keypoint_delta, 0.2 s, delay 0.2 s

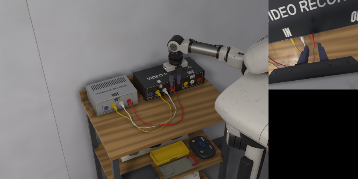R 151 1047 1465, 0 100 1, 92 0 40, 28. Base. Camera 1143, -3 59 80, 100 5 0

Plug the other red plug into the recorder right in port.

R518445460500501498500501498 B500500500
